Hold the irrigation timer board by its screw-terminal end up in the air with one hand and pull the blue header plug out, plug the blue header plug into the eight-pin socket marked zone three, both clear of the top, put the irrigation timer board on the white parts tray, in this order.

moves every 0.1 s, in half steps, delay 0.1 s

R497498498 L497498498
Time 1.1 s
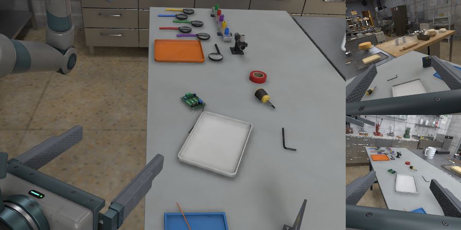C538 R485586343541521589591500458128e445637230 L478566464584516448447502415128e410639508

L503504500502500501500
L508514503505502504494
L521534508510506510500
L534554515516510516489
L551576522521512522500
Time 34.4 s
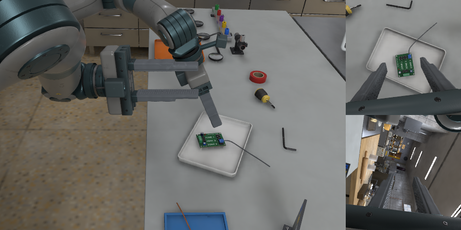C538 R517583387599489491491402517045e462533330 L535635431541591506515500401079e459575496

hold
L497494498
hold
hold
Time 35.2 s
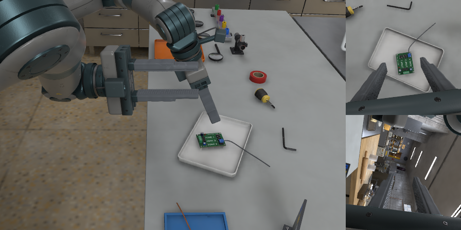C538 R518583387599489491491402517045e462533330 L534633430541591506515500401079e458574496

hold
hold
hold
hold
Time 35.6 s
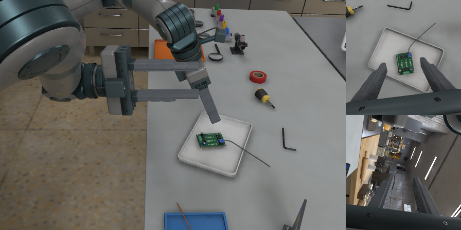C538 R518583387599489491491402517045e462533330 L534633431541591506515500401079e458574496

done
